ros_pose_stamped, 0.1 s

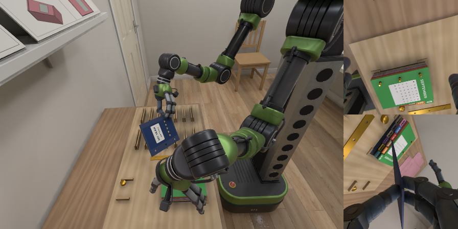R 557 238 1008, -11 84 -52, -70 30 64, 0, tips 0 -7 144, 12 7 146, -12 7 147. L 526 558 963, 0 -2 -100, 94 -35 0, 126, tips 0 75 145, 12 -74 147, -12 -74 147. Base. Camera 505 800 1452, 4 -79 -62, -100 0 -7
right_pose: {position: {x: 0.5569, y: 0.2379, z: 1.0076}, orientation: {x: -0.359, y: 0.795, z: 0.468, w: 0.139}}
right_gripper: {position: 0.0000}
right_thumb: {thumb_x: 0.0000, thumb_y: -0.0070, thumb_z: 0.1445}
right_index: {index_x: 0.0115, index_y: 0.0074, index_z: 0.1457}
right_middle: {middle_x: -0.0115, middle_y: 0.0070, middle_z: 0.1466}
left_pose: {position: {x: 0.5264, y: 0.5580, z: 0.9633}, orientation: {x: 0.821, y: 0.571, z: -0.007, w: 0.007}}
left_gripper: {position: 0.1261}
left_thumb: {thumb_x: 0.0000, thumb_y: 0.0752, thumb_z: 0.1454}
left_index: {index_x: 0.0115, index_y: -0.0741, index_z: 0.1465}
left_middle: {middle_x: -0.0115, middle_y: -0.0741, middle_z: 0.1465}
base: {forward: 0.0000, left: 0.0000, turn_left: 0.000}

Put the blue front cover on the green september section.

right_pose: {position: {x: 0.5003, y: 0.2786, z: 1.0047}, orientation: {x: -0.226, y: 0.787, z: 0.554, w: 0.149}}
right_thumb: {thumb_x: 0.0000, thumb_y: 0.0124, thumb_z: 0.1337}
right_index: {index_x: 0.0115, index_y: -0.0077, index_z: 0.1387}
right_middle: {middle_x: -0.0115, middle_y: -0.0092, middle_z: 0.1386}
left_pose: {position: {x: 0.5265, y: 0.5579, z: 0.9633}, orientation: {x: 0.821, y: 0.571, z: -0.007, w: 0.007}}
base: {forward: 0.0000, left: -0.0001, turn_left: 0.000}
